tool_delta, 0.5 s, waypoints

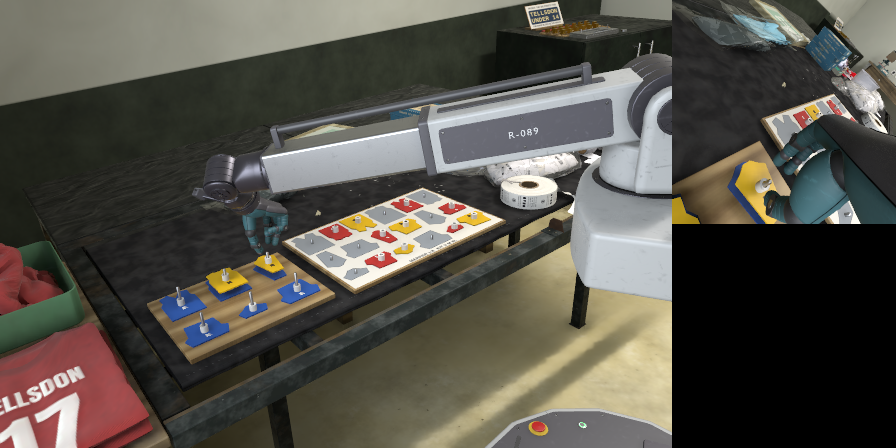R -203 582 1114, 0 100 0, 50 0 86, 28, tips 15 26 122, 24 69 123, 6 69 123, -8 31 78, -18 32 70. Base. Camera 662, -4 44 90, 100 8 0

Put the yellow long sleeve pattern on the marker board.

R502500522500500502487t500505500i500492500m500492500r500500499l500500501 B500500500
